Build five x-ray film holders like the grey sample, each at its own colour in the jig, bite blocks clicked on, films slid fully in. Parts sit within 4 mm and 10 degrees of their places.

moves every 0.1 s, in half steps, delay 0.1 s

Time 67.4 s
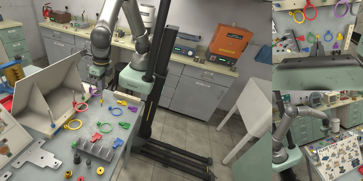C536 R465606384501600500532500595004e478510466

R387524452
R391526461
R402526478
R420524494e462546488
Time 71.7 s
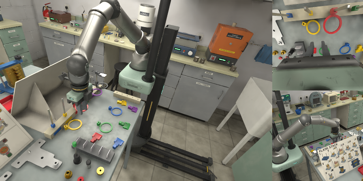C536 R452630370500600500532500595024e466529450

R566556510e516502484
R548548507
R532534504
R518520503
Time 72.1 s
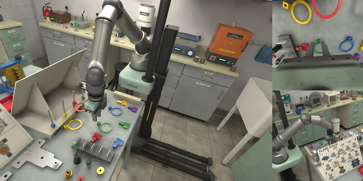C536 R466641372500600500532500595024e470529446

R508510502
hold
hold
hold
R499510497
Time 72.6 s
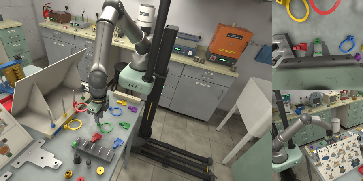C536 R467643372500600500532500595024e471530445

R499522497
R501528498
R500524500
R500516500
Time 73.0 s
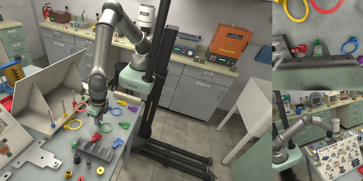C536 R467648372500600500532500595024e470532443

R500510500
hold
hold
R500500500500500500476
hold
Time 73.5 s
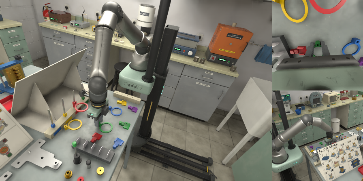C536 R467649372500600500532500595024e470533442

hold
hold
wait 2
R500486500
R497466503
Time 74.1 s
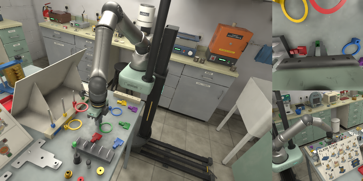C536 R467649372500600500532500595013e470532443

R491440516
R480420529
R468414549e496446566
R457418564
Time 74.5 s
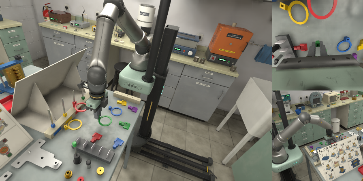C536 R465637375500600499532501595013e471525449

R448426574503498499500
R444432577
R439444580
R436454576
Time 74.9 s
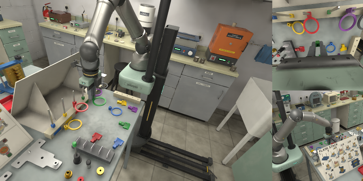C536 R454620391500600500531500595013e471514466

R440468565
R450480552
R463490530
R474498515
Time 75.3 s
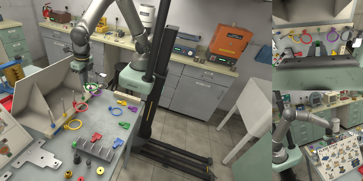C536 R441612406501600500531500595013e472508478

hold
R497500503
R500500500
hold
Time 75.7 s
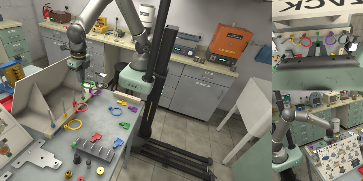C536 R438612408500600500531500595013e471508479

hold
hold
R500504500
R500510500498500499500
R500514500
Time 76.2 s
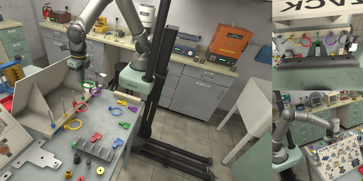C536 R438612408500600500531500595013e471509479

R500514500e491506501
R500508500e493504502
Re497500501
hold
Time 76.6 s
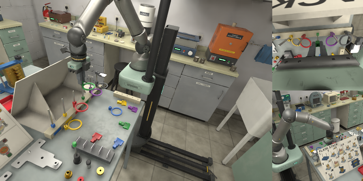C536 R438615408501600500531500595013e470510479

hold
R502514501501500503500
R503530499501500504500
R503546499501502504500
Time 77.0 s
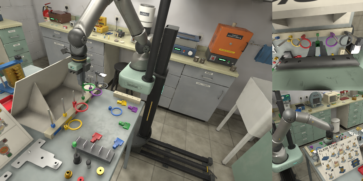C536 R438617408499600500531500595013e469510479

R502556501
R500558500
R500556500
R500544500
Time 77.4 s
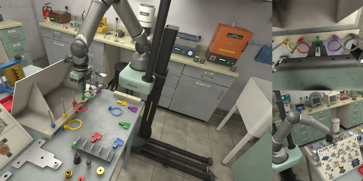C536 R438629408498600500532500595013e466513474

R500532500
R500520500
R500512500
R500506500
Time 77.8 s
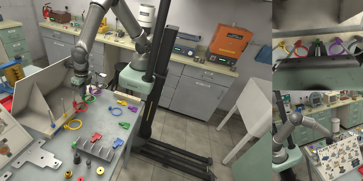C536 R438636408498600500532500595013e464517471

hold
hold
R500502500500500500511
hold
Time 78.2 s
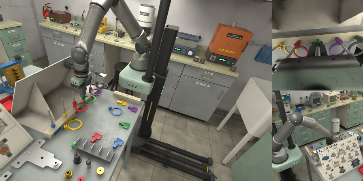C536 R438636408498600500532500595014e463517471

R500500500
hold
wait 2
R508488496
R518472491500500500494
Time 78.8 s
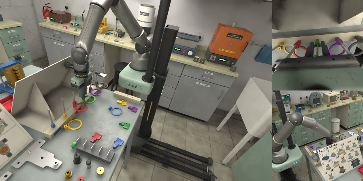C536 R438636408498600500532500595024e463517471

R534452479e525478508
R546440468e532476506
R547442456500496500500e529482494
R544456447500488500500e517494485
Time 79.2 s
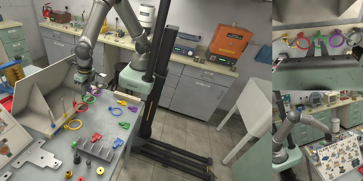C536 R445626404498600500532501595018e469513472

R536474440501468498500
R529486434501446498500
R523500434501434498500
R515510438500428500500
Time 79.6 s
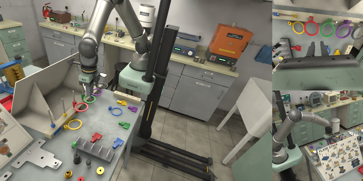C536 R453619390498600500508500600018e470514467

R506520439498426499500
R502528440501428498500
R496536440501438498500
R489544442500452500500
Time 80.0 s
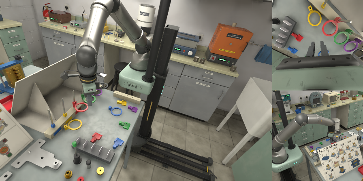C536 R455623377500600500454500589018e463525458

R477556447500472500500e476570455
R469566452500490500500e478574457
R461566469
R461558486
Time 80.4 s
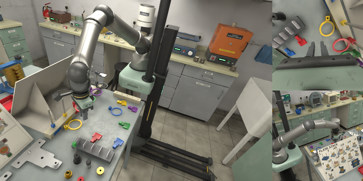C536 R451635365501600501434500575018e458541447

R468540496497500501500
R481522500
R491508503
hold
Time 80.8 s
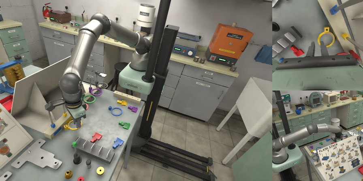C536 R444645363500600500434500575018e455548445

hold
hold
R499512502
R499524502500502500500
